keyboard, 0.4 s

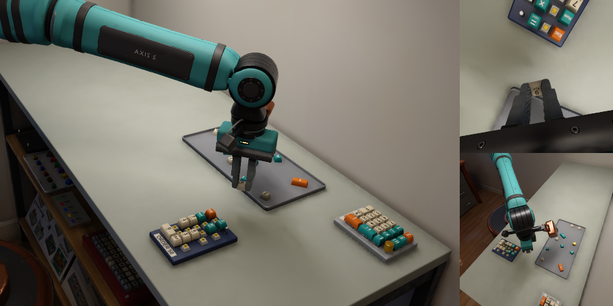R 74 584 878, 0 100 0, -96 0 26, 17. Camera 658, 4 51 86, 100 -8 0

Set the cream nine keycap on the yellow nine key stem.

> a44 f5 s61 e24 x17
